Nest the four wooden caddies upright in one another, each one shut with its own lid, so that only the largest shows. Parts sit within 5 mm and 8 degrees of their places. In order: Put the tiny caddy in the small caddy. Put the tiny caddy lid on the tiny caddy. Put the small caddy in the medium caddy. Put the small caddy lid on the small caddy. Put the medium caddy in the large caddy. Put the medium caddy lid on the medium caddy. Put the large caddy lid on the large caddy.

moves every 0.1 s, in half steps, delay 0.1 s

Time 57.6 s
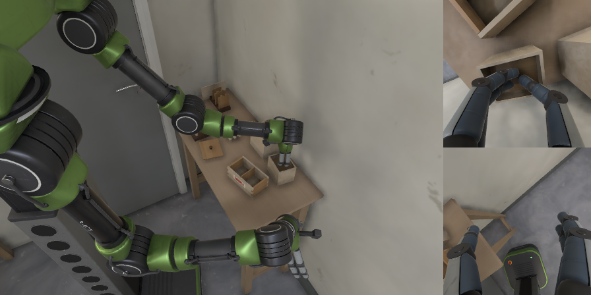C547 R549711346542591505487511401126t500425646i512574647m488574647e439677331 L553733448500600499501501600003t500511645i512494646m488488646e467660438

L500488500500508500500t500503500i500495500m500496500
L499486502500518500500t500507500i500488500m500493500
L501488503503528499500m500495500
L503492503503534499500m500498500
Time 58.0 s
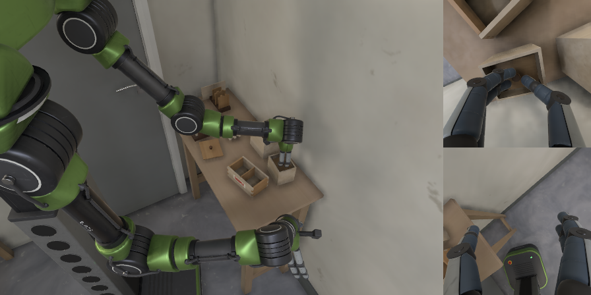C547 R549711346542591505487511401126t500425646i512574647m488574647e439677331 L553731448500600499507501600015t500517645i512487646m488482646e467660437

L503496503503526499500t500502501i500496501
hold
hold
hold
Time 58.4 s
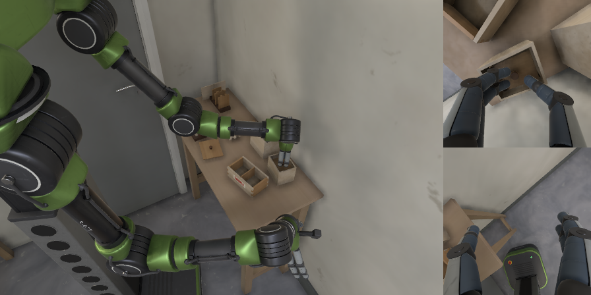C547 R549711346542591505487511401126t500425646i512574647m488574647e439677331 L554731448500600500520500598022t500520646i512481647m488481646e464662438

hold
L496498499500502500500t500508500i500492500m500491501
Lt500517500i500483500m500483501
Lt500521500i500479500m500479500
hold
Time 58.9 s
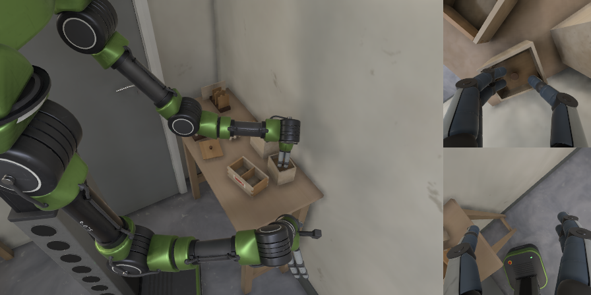C547 R549711346542591505487511401126t500425646i512574647m488574647e439677331 L553731448500600500521500598042t500531646i512471647m488471647e464662438

hold
L497498501500498500500m500494500
Lt500507499i500494500m500493500
Lt500508499i500494500m500492500
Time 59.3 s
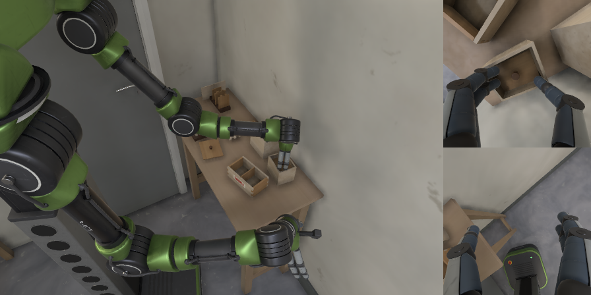C547 R549711346542591505487511401126t500425646i512574647m488574647e439677331 L554731448500600500521500598056t500537646i512463647m488464646e464662438

Lt500509500i500493500m500491501
Lt500511500i500493500m500491500
Lt500512500i500492500m500490500
L497496501t500513500m500489500
L497486501t500514500i500491500m500488500
L498468499t500515500i500490500m500487500
L498434499t500516500m500486500
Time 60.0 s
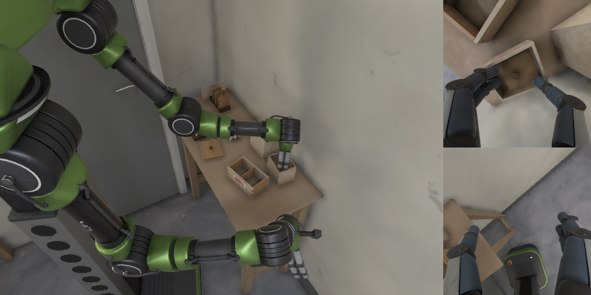C547 R549711346542591505487511401126t500425646i512574647m488574647e439677331 L553730448500600500521500598057t500537645i512462646m488464646e464662438

L498400499t500517500i500490500m500485500
L497378503500498500500t500518500i500489500m500484500
L495372511500496500500t500519500i500488500m500483500
L486388538500492500500t500520500m500482501
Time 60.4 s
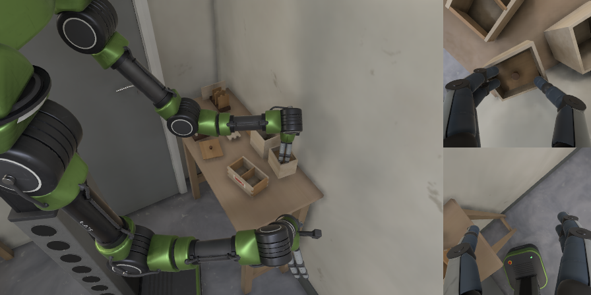C547 R549711346542591505487511401126t500425646i512574647m488574647e439677331 L553717448500600500520500598057t500537645i512462646m488464646e463663438

L477408568500490500500t500521499i500487499m500481500
L467436599500490500500m500480500
L462458616500490500500t500522499i500486499m500478499
L459476623499490502500t500523499i500485500
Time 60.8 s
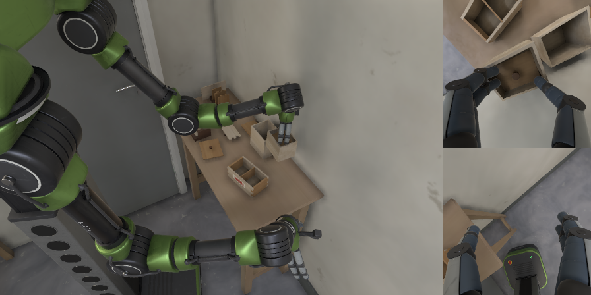C547 R549711346542591505487511401126t500425646i512574647m488574647e439677331 L551700457501600500516500599057t500538645i512462646m488464647e463663441

L460486622499490502500t500524499m500476499
L463492610502492501500t500525498i500484500m500475499
L469494593502494501500t500526498i500483500m500474498
L476496570t500527498m500473498
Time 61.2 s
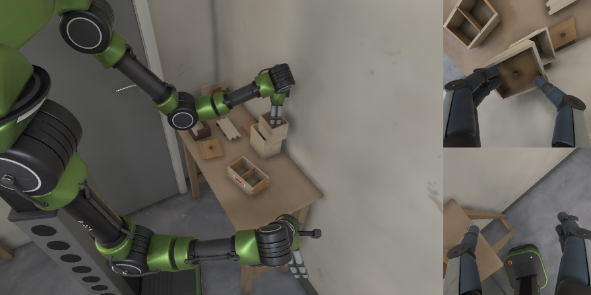C547 R549710347542591505487511401126t500425646i512574647m488574647e439677331 L545697478500600499510501599057t500538645i512462646m488464647e460664449

L483496549i500482500m500472498
L489496528t500528498i500481500m500471498
Lt500529497m500470497
Lt500530497i500480500m500469497
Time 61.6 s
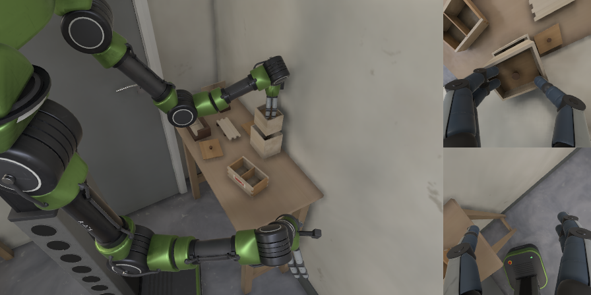C547 R549711347542591504487511401126t500425646i512574647m488574647e439677331 L542697488500600500509500600057t500538645i512462646m488464646e459665452

Lt500531497i500479500m500468497
Lt500532497m500467497
Lt500533496i500478499m500466496
Lt500534496m500465496
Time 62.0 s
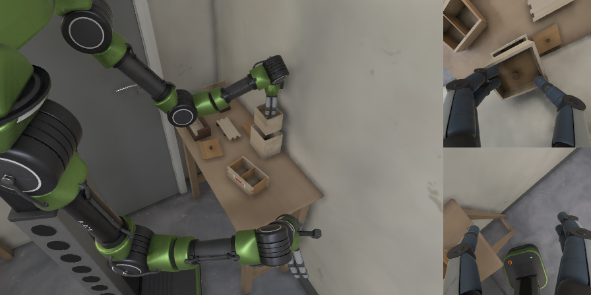C547 R549711347542591504487511401126t500425646i512574647m488574647e439677331 L542697488500600500509500600057t500538645i512462647m488464646e459665452

Li500477499m500464496
Lt500535495i500476498m500463495
Lt500536495m500462495
Li500475498m500461494
Li500474498m500460494
Lt500537495m500459494
Li500473498m500458493
Lm500457493
Li500472497m500456492
Li500471497m500455492
Lm500454492
Li500471497m500454491
Lm500453491
Li500471496
Li500471496m500453490
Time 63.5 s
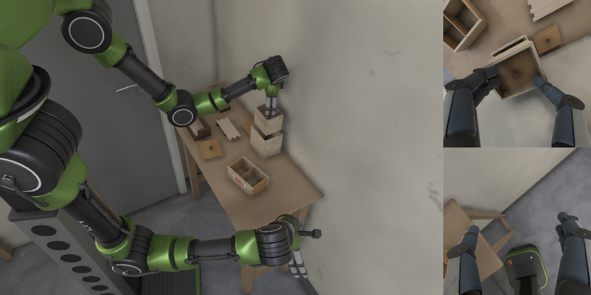C547 R549711347542591504487511401126t500425646i512574647m488574647e439677331 L542697488500600500509500600057t500536646i512461647m488463646e459665452

Li500471496
Li500471496
hold
Li500471496
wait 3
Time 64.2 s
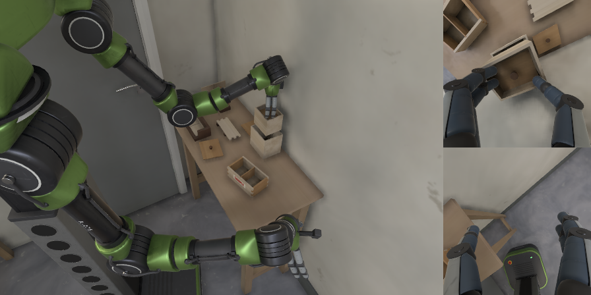C547 R549711347542591504487511401126t500425646i512574647m488574647e439677331 L542697488500600500509500600057t500535646i512459646m488461646e459665452

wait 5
L496504499
L495512496498498499500
L495518496i500471497
L494524498
L496536499
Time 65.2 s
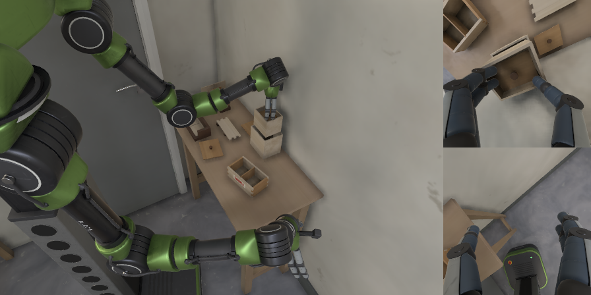C547 R549711347542591504487511401126t500425646i512574647m488574647e439677331 L541699488500600499508501600057t500535646i512459647m488461646e458665452

L498552499
L498562499
L498566499
L498566499
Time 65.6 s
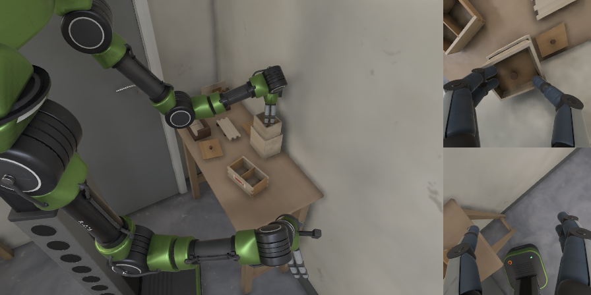C547 R549711347542591504487511401126t500425646i512574647m488574647e439677331 L541707488500600499508501600057t500535646i512459647m488461646e457666452

L498566499
L496568499
L497566497
L497552497
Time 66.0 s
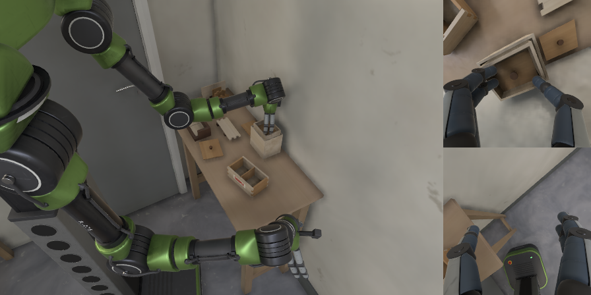C547 R549711347542591504487511401126t500425646i512574647m488574647e439677331 L541720488500600499508501600057t500535646i512459647m488461646e455667452

L497536497
L498522499
L498514499
hold
